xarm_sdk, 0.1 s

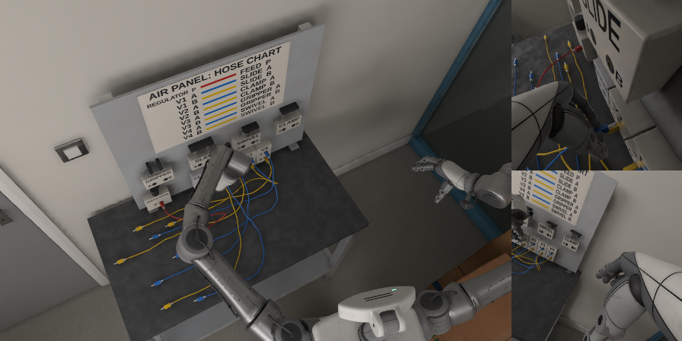R 455 -298 396, 16 24 -96, 94 27 23, 104, tips 9 -10 133, 25 112 135, 6 113 135, -11 113 131. L 736 330 102, 40 -24 -88, 29 -88 38, 0, tips 18 -40 123, 20 -62 124, 7 -49 68, -11 -46 60. Base. Camera -90 383 1598, 49 -11 -87, -17 -98 2
right.set_servo_cartesian([455.4, -298.0, 396.4, 166.7, -10.6, 108.4])
right.set_gripper_position(850)
right.move_thumb(8.8, -10.0, 133.1)
right.move_index(24.9, 112.3, 134.9)
right.move_middle(6.5, 112.7, 135.3)
right.move_ring(-11.4, 113.1, 131.3)
left.set_servo_cartesian([735.5, 329.7, 102.2, 157.0, -16.5, 25.1])
left.set_gripper_position(0)
left.move_thumb(17.8, -39.7, 122.8)
left.move_index(19.6, -61.7, 123.6)
left.move_middle(6.9, -48.9, 67.6)
left.move_ring(-11.0, -46.4, 60.0)
base.move(0.0, 0.0, 0.0)

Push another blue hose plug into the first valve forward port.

right.set_servo_cartesian([455.4, -298.1, 396.4, 166.7, -10.6, 108.4])
right.move_index(24.9, 112.2, 134.9)
right.move_middle(6.5, 112.7, 135.4)
right.move_ring(-11.4, 113.1, 131.4)
left.set_servo_cartesian([742.2, 332.2, 102.6, 156.9, -16.6, 25.1])
left.move_thumb(18.9, -48.0, 119.6)
left.move_index(20.5, -54.2, 120.0)
left.move_middle(6.9, -48.6, 68.0)
left.move_ring(-11.0, -46.6, 60.6)
